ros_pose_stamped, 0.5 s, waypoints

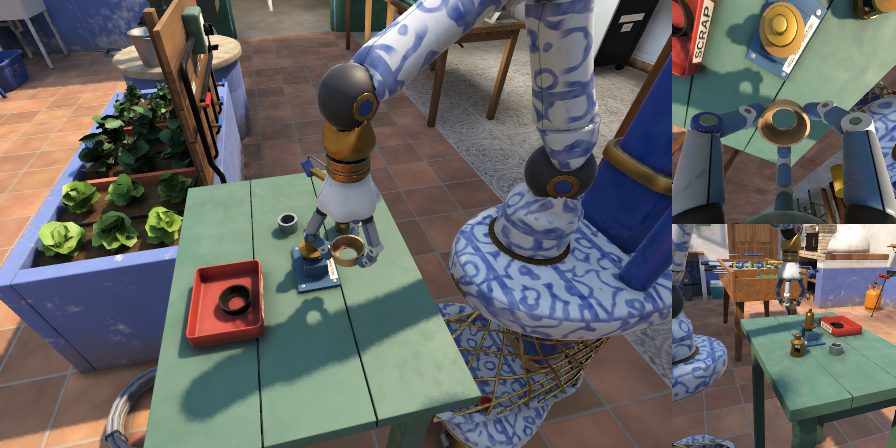R 470 48 940, 1 1 -100, -100 2 -1, 50, tips 0 -33 146, 28 16 146, -28 17 146. Base. Camera 572 439 1359, -16 -73 -67, -97 23 -2
pose: {position: {x: 0.4702, y: 0.0479, z: 0.9396}, orientation: {x: -0.701, y: 0.714, z: 0.002, w: 0.007}}
gripper: {position: 0.0496}
thumb: {thumb_x: 0.0000, thumb_y: -0.0332, thumb_z: 0.1460}
index: {index_x: 0.0284, index_y: 0.0160, index_z: 0.1455}
middle: {middle_x: -0.0282, middle_y: 0.0166, middle_z: 0.1457}
base: {forward: 0.0000, left: 0.0000, turn_left: 0.000}

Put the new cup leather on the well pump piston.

pose: {position: {x: 0.5140, y: -0.0270, z: 0.9739}, orientation: {x: -0.671, y: 0.742, z: 0.002, w: 0.004}}
gripper: {position: 0.0352}
thumb: {thumb_x: 0.0000, thumb_y: -0.0186, thumb_z: 0.1413}
index: {index_x: 0.0101, index_y: 0.0063, index_z: 0.1383}
middle: {middle_x: -0.0103, middle_y: 0.0057, middle_z: 0.1379}
base: {forward: 0.0005, left: -0.0006, turn_left: 0.000}
